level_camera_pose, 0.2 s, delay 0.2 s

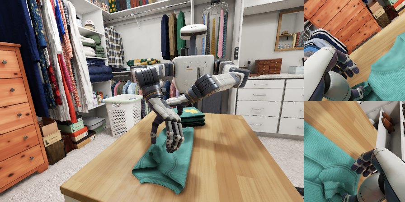R 23 222 378, -26 93 -24, 82 8 -57, 51, tips 15 14 124, 21 79 125, 4 80 126, -12 80 121, -27 82 109. L 68 228 598, -28 96 7, 89 29 -34, 28, tips 15 -25 124, 21 -69 126, 4 -69 125, -12 -68 121, -28 -71 109. Base. Camera 282, -1 22 98, 100 5 0
R506556344474593476582508443051t500500500i500500500m500500500r500500500l500500500 L517557400472596507589529466028t500500500i500500500m500500500r500500500l500500500 B500500500

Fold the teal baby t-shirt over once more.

R505551345492595470582489444051i500500501 L516553400485599501594515470028i500499500
